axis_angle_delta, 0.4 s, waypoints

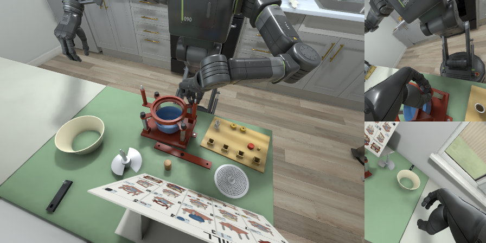R 413 -374 231, 0 0 -100, 100 -1 0, 34, tips 15 22 124, 24 71 125, 7 71 125, -10 40 66, -22 39 60. L 405 93 132, 1 -1 -100, 71 70 -1, 9, tips 15 -34 125, 24 -57 126, 6 -59 125, -10 -43 56, -22 -42 51. Base. Camera 866 191 562, -62 -19 -76, -32 95 3

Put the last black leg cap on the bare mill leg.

right position: 0.0 0.0 0.0; rotation: -0.68 -0.68 0.26 0.1; thumb: 0.0 0.0 0.0; index: 0.0 0.0 0.0; middle: 0.0 0.0 0.0; ring: 0.0 0.0 0.0; little: 0.0 0.1 0.0
left position: 0.0 0.0 -0.8; rotation: -0.96 0.03 0.29 0.2; gripper: 0.0; thumb: 0.1 -1.2 -0.4; index: -0.1 0.5 -0.2; middle: 0.0 0.4 -0.2; ring: 0.0 0.0 0.0; little: 0.1 0.1 0.1
base: 0.0 0.0 0.0
